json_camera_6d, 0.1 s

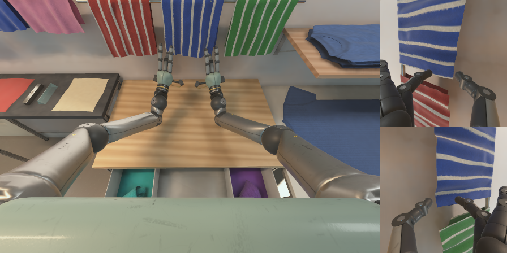R 90 -339 729, -22 -97 8, -1 -8 -100, 45, tips 0 -32 145, 23 102 129, 0 31 147, -23 103 129. L -100 -340 710, 21 -97 9, 0 9 100, 46, tips 0 33 145, 23 -103 129, 0 -31 147, -23 -103 129. Base. Head 0 57. Camera 1450, 0 -54 -84
{"right": {"position": [0.090, -0.339, 0.729], "rotation": [-0.976, 0.216, -0.012, -0.006, -0.080, -0.997], "gripper": 0.045, "thumb": [0.000, -0.032, 0.145], "index": [0.023, 0.102, 0.129], "middle": [0.000, 0.031, 0.147], "ring": [-0.023, 0.103, 0.129]}, "left": {"position": [-0.100, -0.340, 0.710], "rotation": [0.978, 0.209, -0.021, 0.002, 0.088, 0.996], "gripper": 0.046, "thumb": [0.000, 0.033, 0.145], "index": [0.023, -0.103, 0.129], "middle": [0.000, -0.031, 0.147], "ring": [-0.023, -0.103, 0.129]}, "base": [0.000, 0.000, 0.000], "head": [0.001, 1.002]}

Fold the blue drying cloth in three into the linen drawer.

{"right": {"position": [0.088, -0.356, 0.740], "rotation": [-0.978, 0.210, -0.006, -0.011, -0.081, -0.997], "gripper": 0.045, "thumb": [0.000, -0.033, 0.145], "index": [0.023, 0.103, 0.130], "middle": [0.000, 0.030, 0.146], "ring": [-0.023, 0.102, 0.130]}, "left": {"position": [-0.099, -0.356, 0.718], "rotation": [0.978, 0.208, -0.021, 0.002, 0.091, 0.996], "gripper": 0.045, "thumb": [0.000, 0.032, 0.145], "index": [0.023, -0.102, 0.129], "middle": [0.000, -0.032, 0.147], "ring": [-0.023, -0.103, 0.128]}, "base": [0.000, 0.000, 0.000], "head": [0.001, 1.000]}
